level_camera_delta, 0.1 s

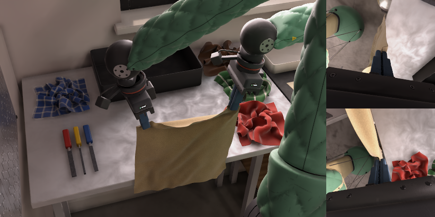R 190 728 849, -18 98 -6, -22 2 98, 2. L -48 727 776, 18 98 6, -37 1 93, 2. Camera 943, 0 66 75, 100 0 0

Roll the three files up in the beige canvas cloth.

R490525529501508495499 L490526529498493505498
